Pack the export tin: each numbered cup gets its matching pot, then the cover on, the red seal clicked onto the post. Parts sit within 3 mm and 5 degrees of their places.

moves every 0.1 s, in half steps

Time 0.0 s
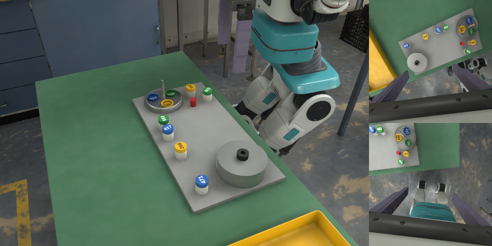C540 R531589530500600500487500599128e532534605 L525593420500600500487500599128e597539434

hold
B500500494
B500500479
L498500502 B500500461
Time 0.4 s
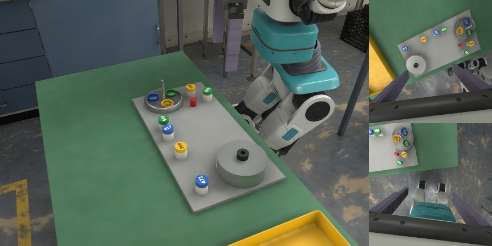C540 R530589533500600500491500600128e534534607 L519593423500600500491500600128e594539434

R498500502 B500500448
L498500502 B500500444
R500500502 L498500500 B500500448
B500500460
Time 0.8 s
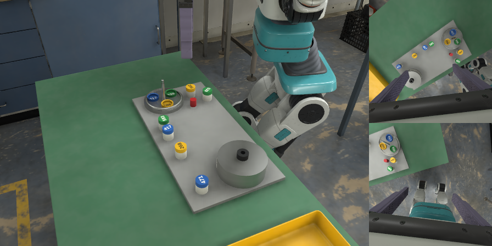C540 R528589546500600500507500600128e543534617 L499593439500600500507500600128e575539437

B500500479
L502500498
R501500496 L503500495
hold
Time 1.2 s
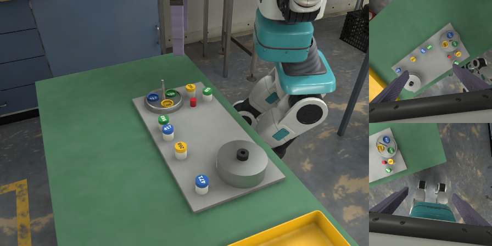C540 R528589547500600500509500600128e546534619 L497593440500600500509500600128e571539438

hold
hold
hold
L500504498500502500460
R504500499 L493522495500510500460
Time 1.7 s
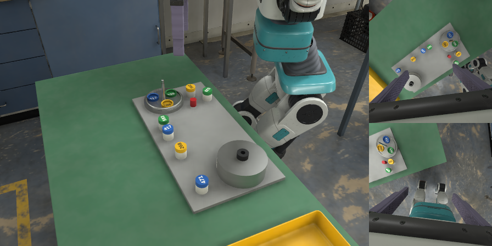C540 R528589547500600500509500600128e546534619 L497594440500600500510500600128e571539438

R506500499 L486544490500516500460
R506500499 L482570485500520500500
R508500499 L479588481500522500500
R508500499 L477594481500522500460
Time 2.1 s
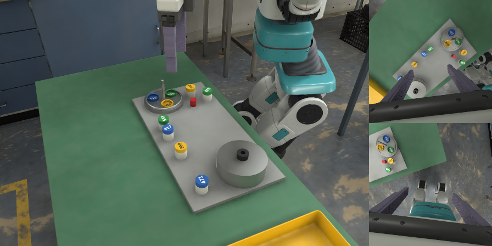C540 R529589547500600500509500600128e546534620 L494608437500600500524500597088e568546434

R508500499 L477596483500520500460
R508500501 L480596485500520500474e480532485
R508500499 L482596485500522502500e480532487
R508500499 L482596485500522502500
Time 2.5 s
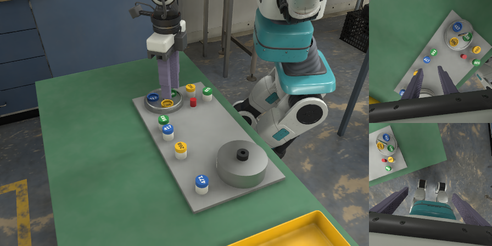C540 R531589547500600500509500600128e547534620 L489629434501600500540499592043e563553430

R508500499 L484592486500520502500
R506500499 L486574490498520502500
R506500499 L491552495500520500500
L496528499500512500500
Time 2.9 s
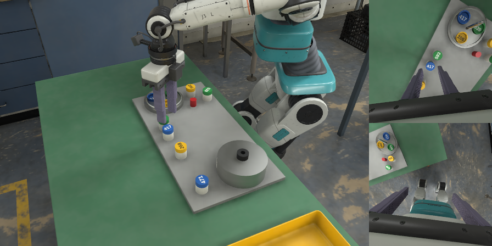C540 R533589547500600500509500600128e547534620 L486646431501600500554499584043e559560428

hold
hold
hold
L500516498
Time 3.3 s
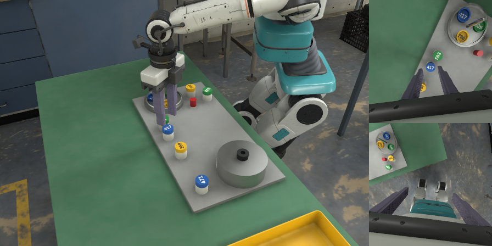C540 R533589547500600500509500600128e547533620 L486647431500600500555500584043e558561428

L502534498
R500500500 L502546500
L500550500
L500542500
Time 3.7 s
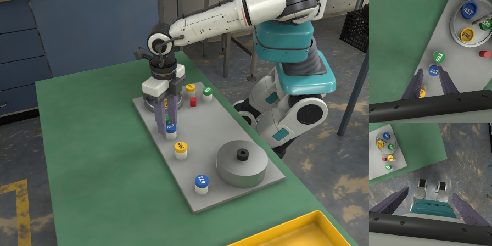C540 R533589547500600500509500600128e547533620 L486655431500600500555500584043e557563427

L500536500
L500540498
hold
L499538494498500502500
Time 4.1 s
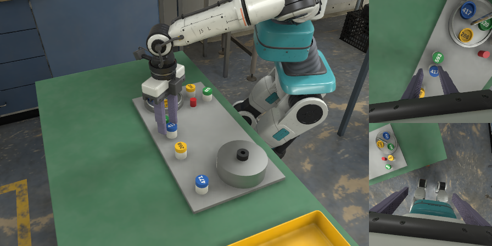C540 R533589547500600500509500600128e547533620 L486655432501600501555498583043e556564427

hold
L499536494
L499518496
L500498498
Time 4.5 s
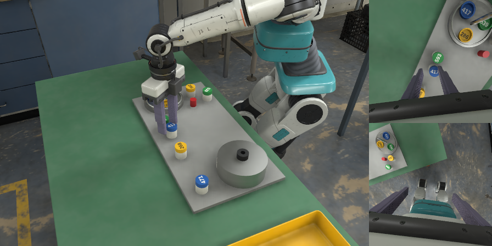C540 R533589547500600500509500600128e547534620 L486655432502600501556498583043e556564427

L500478500e516484500
L503464504e516480502
L509474507
L513502508
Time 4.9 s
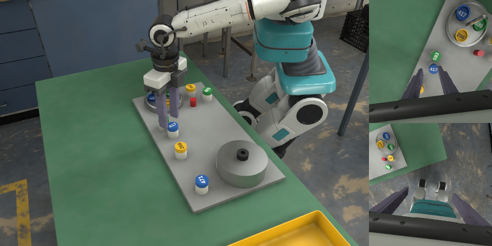C540 R533589547500600500509500600128e547534620 L488650433500600500555500583043e559561427

L511530504500498500500
L505546503
L502544502
L500530500
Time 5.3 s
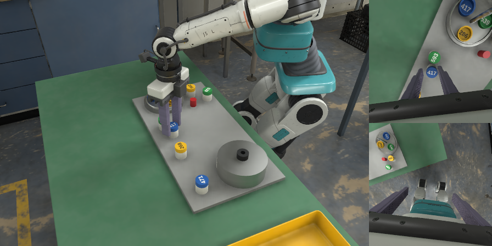C540 R533589547500600500509500600128e547533620 L489659434500600500555500584043e559564426

L500514500
L500504500
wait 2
L500500500500500500485
hold
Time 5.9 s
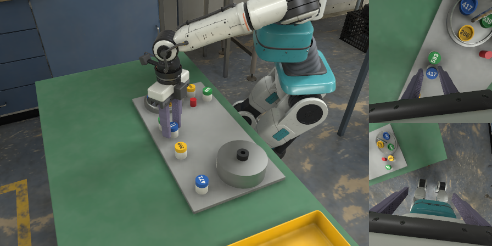C540 R533589547500600500509500600128e547533620 L489660434500600500555500584043e558565426

hold
hold
L500486498
L500460498
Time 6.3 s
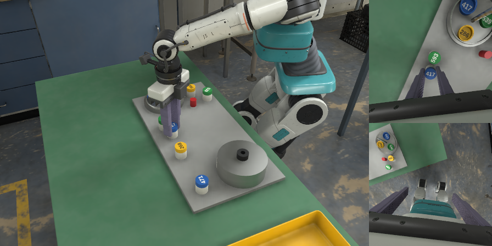C540 R533589547500600500509500600128e547533620 L489659433500600500555500584031e559564426

L500436500
L500424502
L496432513500500500500
L487452534e489468520
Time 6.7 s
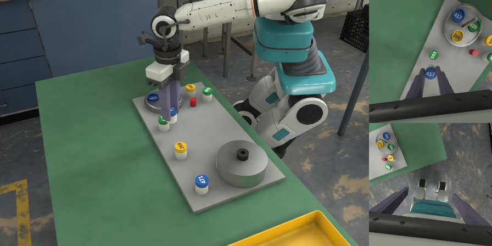C540 R533589547500600500509500600128e547533620 L489644434500600500555500584031e562560427

L479468560e472464530
L470474583e460464540
L464478596e453466548
L463480601
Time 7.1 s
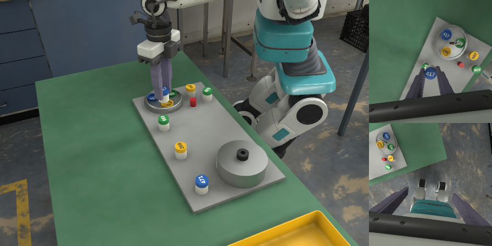C540 R533589547500600500509500600128e547533620 L482638451500600499555500584031e553552436

L461484601e448484546
L461488601e447504536
L467496588e454514527
L475506564e465512521
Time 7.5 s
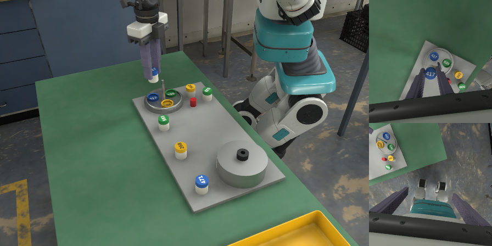C540 R533589547500600500509500600128e547533620 L474635473500600499555500584031e542551445

L486508539e478510513
L494504515
hold
hold
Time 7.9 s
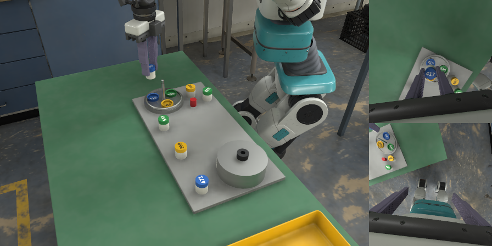C540 R533589547500600500509500600128e547533620 L472636478500600500555500584031e539552447

L500500500
L500504500
L502522500
L502544498
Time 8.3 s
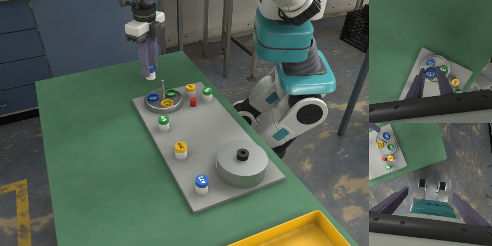C540 R533589547500600500509500600128e547533620 L472638478500600500555500584031e538553447

L500562498
L500568500
L502560500
L502546500
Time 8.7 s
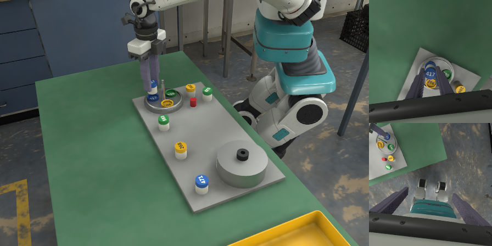C540 R533589547500600500509500600128e547533620 L473652478500600500555500584031e535557446

L500532500
L500524500
hold
L500504500
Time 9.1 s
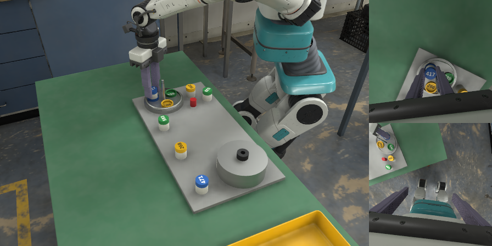C540 R533589547500600500509500600128e547533620 L473657478500600500555500584031e534559446

hold
hold
L500504500500500500512
hold
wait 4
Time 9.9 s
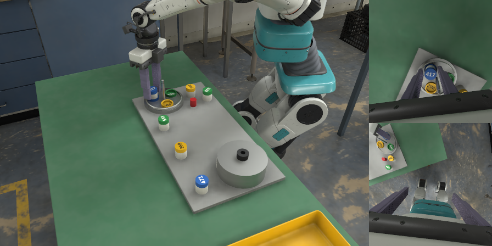C540 R533589547500600500509500600128e547533620 L473658478500600500555500584043e534559446

L500486500
L500466500
L504446501500496500500
L512430500500486500500
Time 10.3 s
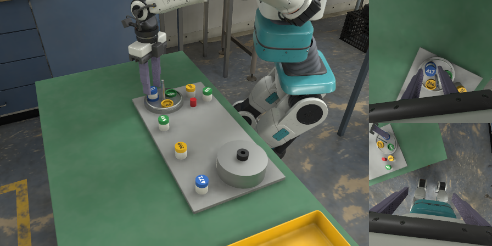C540 R533589547500600500509500600128e547533620 L473651478500600500554500584043e536557446

L530430499500480500500
L555444500500476500500
L575464501500476498500
L589482501500476498500
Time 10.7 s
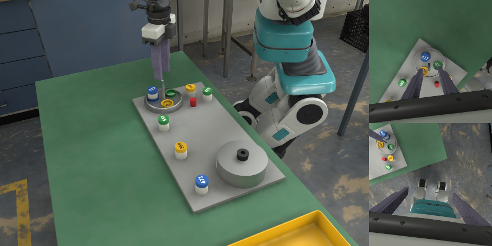C540 R533589547500600500509500600128e547533620 L484638478499600500538500592043e547551441

L593498502500474498500
L595512502500474498500
L593522502500476498500
L591528500500476498500
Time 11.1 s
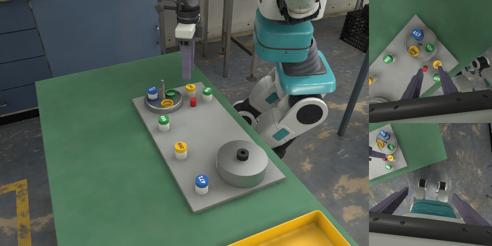C540 R533589547500600500509500600128e547534620 L505640478499600500520500598043e560551432

L577532501500476498500e543512475
L555530502500476498500e528506484
L533522501500480498500e513504492
Le504502497
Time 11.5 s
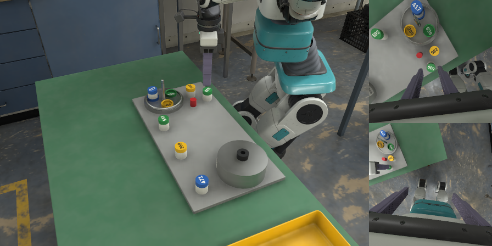C540 R533589547500600500509500600128e547533620 L517646479500600500503500600043e567553428

L502502500
hold
hold
L500518500
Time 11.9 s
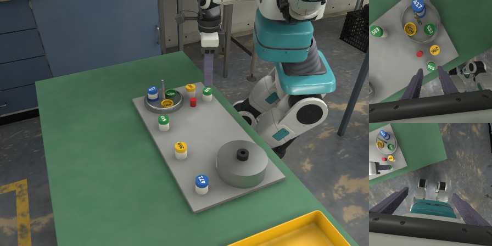C540 R533589547500600500509500600128e547533620 L518646479500600500502500600043e567554428

L500538502
L500550502
L500552500
L500542500
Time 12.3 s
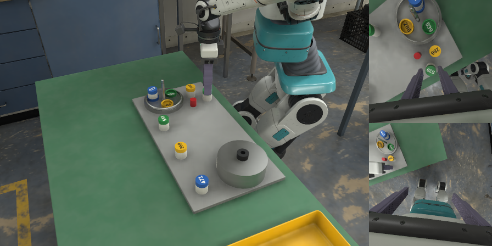C540 R533589547500600500509500600128e547533620 L518656479501600500502500600043e562555429

L500528502
L500514502
hold
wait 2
L500498500500500500485
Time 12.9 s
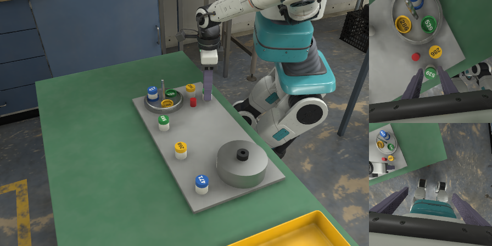C540 R533589547500600500509500600128e547533620 L518660479500600500502500600043e560556429

hold
hold
hold
hold
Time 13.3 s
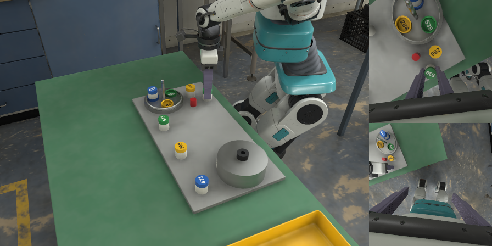C540 R533589547500600500509500600128e547533620 L518660479500600500502500600031e560556429

hold
L500488500
L498466498500496500500
L484444500500492502500
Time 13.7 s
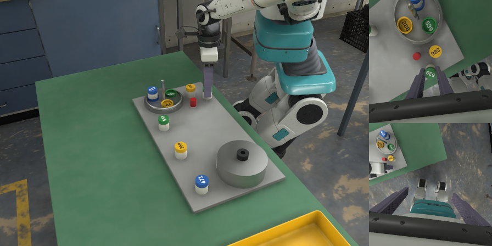C540 R533589547500600500509500600128e547533620 L518657479500600500501500600031e562555429

L464428505500488500500
L445426508500484500500
L427436509500482500500
L415450511500484500500
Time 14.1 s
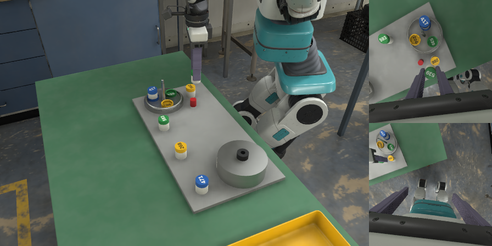C540 R533589547500600500509500600128e547533620 L506641480500600500490500599031e560549434

L409462512500484500500
L419478510500482500500
L441496509500482502500e457506523
L466504505500488502500e474514504
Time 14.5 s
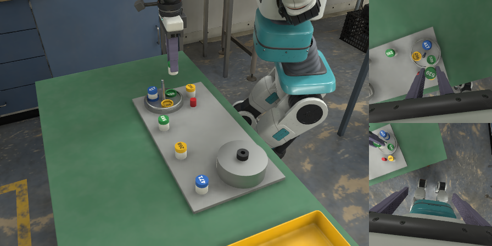C540 R533589547500600500509500600128e547533620 L489636483500600500477500597031e549546443

L486504500
hold
hold
hold
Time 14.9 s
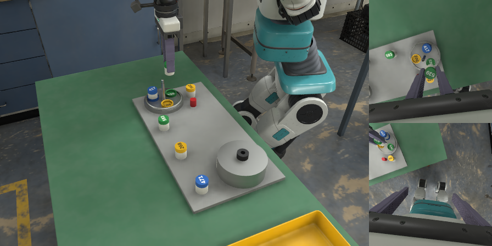C540 R533589547500600500509500600128e547533620 L487637483500600500475500597031e547547443

hold
L500522500
L500546500
L500564500500498500500
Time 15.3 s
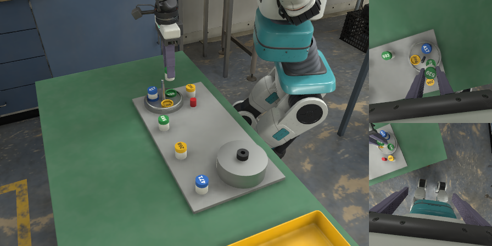C540 R533589547500600500509500600128e547533620 L487643483500600500474500597031e546549443

L500568500
L500560500
L500546500
L500532500
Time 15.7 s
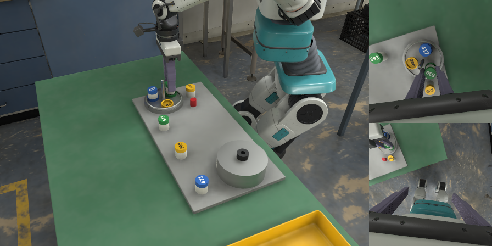C540 R533589547500600500509500600128e547533620 L487655483500600500474500597031e541553444

L500524500
L500514500
L500506500500500500497
hold
hold
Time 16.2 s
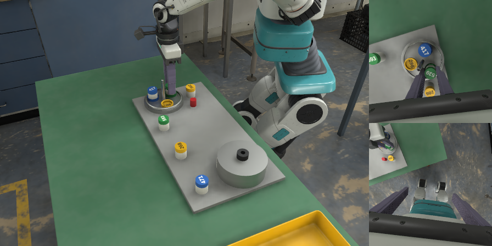C540 R533589547500600500509500600128e547533620 L487657483500600500474500597031e540553444

hold
hold
hold
L500506500500500500512
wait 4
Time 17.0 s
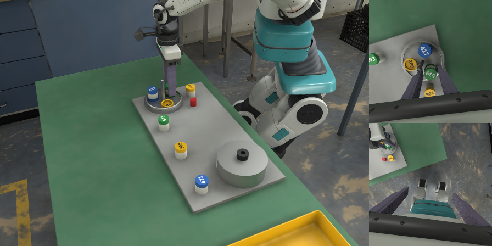C540 R533589547500600500509500600128e547533620 L487658483500600500474500597043e540554444

hold
L500484500
L500460500
L508442501500492500500
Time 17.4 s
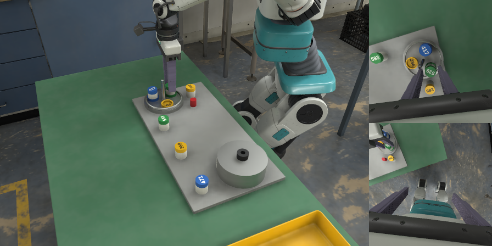C540 R533589547500600500509500600128e547533620 L487652483500600500473500596043e542552443

L523434503500478500500
L545436503500468500500
L567446504500464500500
L569468504500462498500
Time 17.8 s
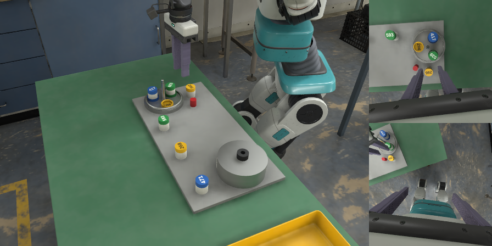C540 R533589547500600500509500600128e547533620 L499639484499600500451499587043e553546440

L551492504500462498500
L529506502500472498500
L510506500
L502502500500498500500
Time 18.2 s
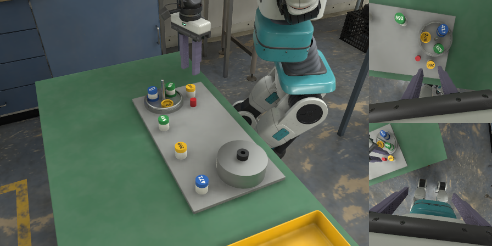C540 R533589547500600500509500600128e547533620 L504640484500600500437500578043e557544439

hold
hold
L500526500
L500554500
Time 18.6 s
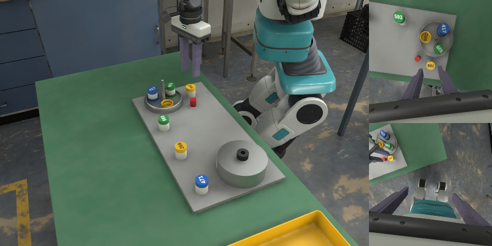C540 R533589547500600500509500600128e547533620 L504644484500600500437500578043e557545439

L498572500
L498576500
L500564500
L500544500
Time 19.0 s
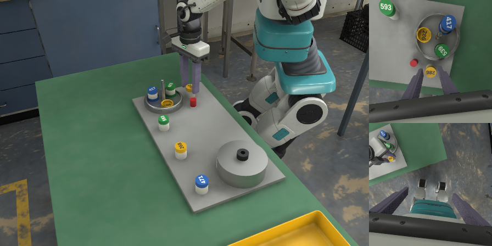C540 R533589547500600500509500600128e547533620 L504659484500600500437500578043e549548441

L500520500
L500506500
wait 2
L500498500500500500485
hold
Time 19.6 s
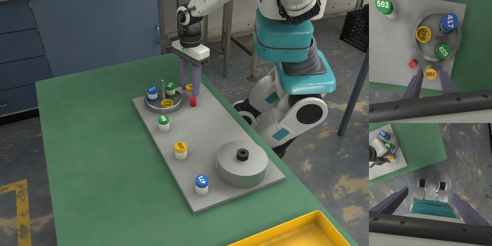C540 R533589547500600500509500600128e547533620 L504660484500600500437500578043e548549441

L500500502
hold
L500500500
hold
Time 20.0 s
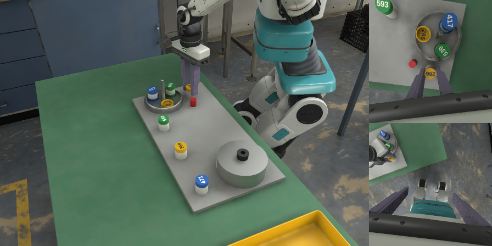C540 R533589547500600500509500600128e547533620 L504660484500600500437500578031e548549441

L500488500
L500466500
L495452497502494500500
L488452490502486498500
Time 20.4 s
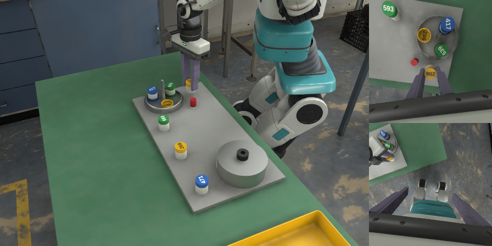C540 R533589547500600500509500600128e547533620 L504654484500600500436499577031e551548440

L472450476500478498500
L454444460498474500500
L442442448500472500500
L435446445500470500500
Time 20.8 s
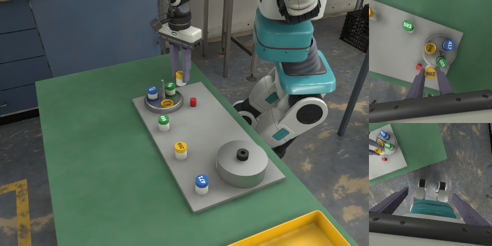C540 R533589547500600500509500600128e547533620 L495642476500600501423500563031e554546439

L442460452500470500500
L458480464498472500500
L476496477498478500500
hold
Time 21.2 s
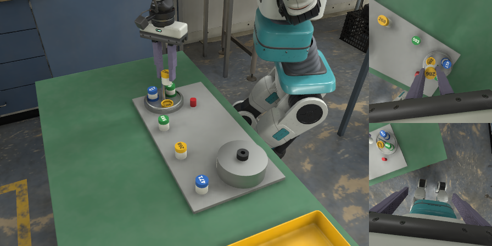C540 R533589547500600500509500600128e547533620 L485636468501600501411500546031e551546441

L498500498e499506496
hold
hold
hold
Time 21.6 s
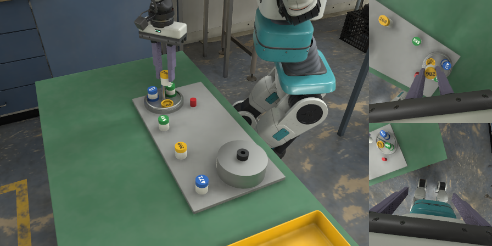C540 R533589547500600500509500600128e547533620 L485636467500600500411500546031e551547440

L500522500
L498546500
L498564500
L500570500
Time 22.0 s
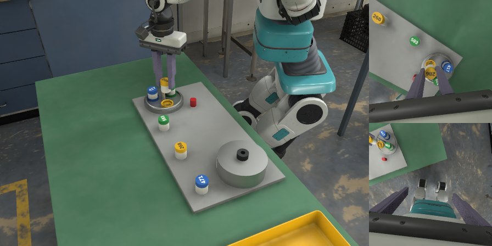C540 R533589547500600500509500600128e547533620 L484645467500600500411500546031e549550440

L502562500
L500546498
L500532500
L500522500
